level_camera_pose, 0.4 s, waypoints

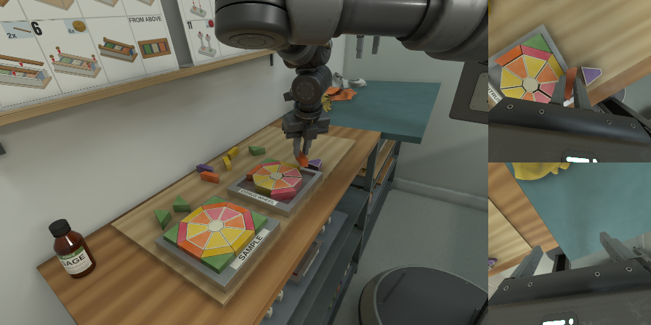R 484 145 1112, 0 100 0, 77 0 63, 110. L 130 328 650, -5 95 29, 99 0 17, 16. Base. Camera 420, -5 47 88, 100 10 0
R621536528500600500577500563110 L533582413495595529599500517016 B500500500

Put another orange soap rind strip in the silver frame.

L533584404496596529599500513013
